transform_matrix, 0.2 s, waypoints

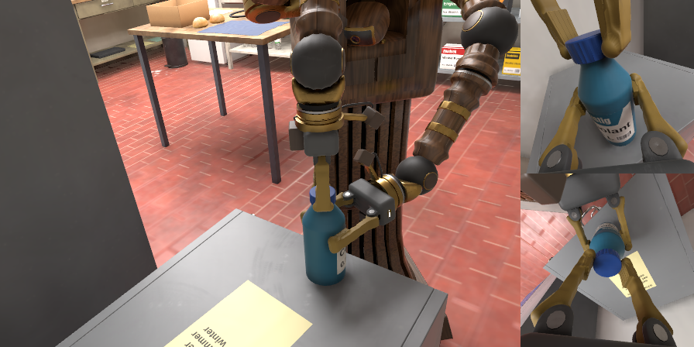R 541 -228 171, 0 0 -100, 98 -17 0, 39. L 543 -230 98, 36 -92 -13, -93 -37 0, 67. Camera 1076 -342 536, -86 3 -51, 10 99 -11
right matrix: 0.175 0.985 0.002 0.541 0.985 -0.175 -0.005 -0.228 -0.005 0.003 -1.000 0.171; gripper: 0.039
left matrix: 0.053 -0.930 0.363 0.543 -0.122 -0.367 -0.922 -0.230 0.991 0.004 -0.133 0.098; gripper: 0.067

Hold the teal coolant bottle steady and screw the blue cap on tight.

right matrix: 0.523 0.852 0.002 0.542 0.852 -0.523 0.001 -0.228 0.002 0.001 -1.000 0.169; gripper: 0.029
left matrix: 0.053 -0.928 0.368 0.543 -0.125 -0.372 -0.920 -0.230 0.991 0.002 -0.135 0.096; gripper: 0.061
